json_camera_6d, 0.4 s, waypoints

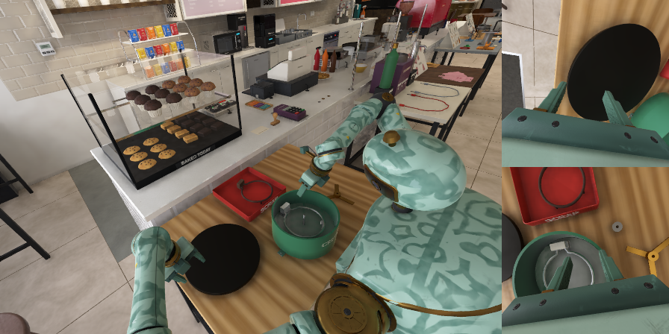R 203 83 855, -18 62 76, 71 -45 54, 50. L -183 318 714, 30 62 73, 66 -69 32, 69. Base. Camera 730, -8 -80 -59
{"right": {"position": [0.203, 0.083, 0.855], "rotation": [-0.677, -0.642, 0.360, 0.713, -0.453, 0.535], "gripper": 0.050}, "left": {"position": [-0.183, 0.318, 0.714], "rotation": [-0.695, -0.382, 0.609, 0.655, -0.685, 0.318], "gripper": 0.069}, "base": [0.000, 0.000, 0.000]}

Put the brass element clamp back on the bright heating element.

{"right": {"position": [0.343, 0.036, 0.922], "rotation": [-0.699, -0.487, 0.524, 0.715, -0.461, 0.526], "gripper": 0.050}, "left": {"position": [-0.183, 0.318, 0.714], "rotation": [-0.695, -0.382, 0.608, 0.655, -0.685, 0.319], "gripper": 0.069}, "base": [0.000, 0.000, 0.000]}
